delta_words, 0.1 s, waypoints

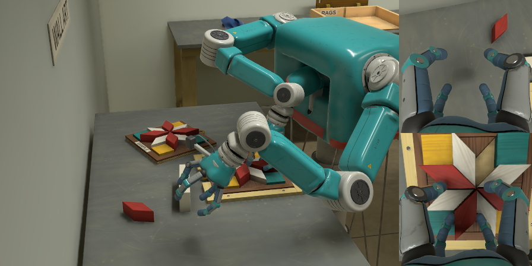R 153 702 1333, -40 91 -6, 54 29 79, 66, tips 0 -45 123, 44 0 123, 0 34 123, -34 0 124. L -30 623 1013, -64 77 5, -50 -46 74, 75, tips 0 45 123, 44 0 123, 0 -44 123, -44 0 123. Base. Camera 759, -1 42 91, 100 2 0

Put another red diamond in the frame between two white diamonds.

R left 2 tipaway 1 open 5t500496500i504500500m500502500r497500500 L right 0 tipaway 0 open 1t500500500i500500500m500500500r500500500 B500500499
